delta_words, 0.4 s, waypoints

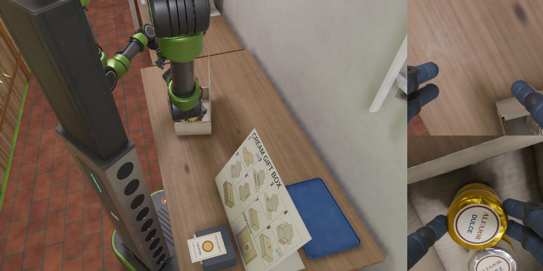R -89 995 1013, -1 100 -6, -98 0 19, 49, tips 0 -33 145, 12 33 147, -12 34 147. L -203 889 1270, 6 93 35, 95 6 -31, 69, tips 0 44 145, 12 -43 147, -12 -42 147. Base. Camera 1052, -3 74 67, 100 4 0

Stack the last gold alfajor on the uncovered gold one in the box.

R down 11 tipaway 0 close 15t500510498i500492498m500490499 L right 0 tipaway 0 open 1t500500500i500499500m500499500 B500500500
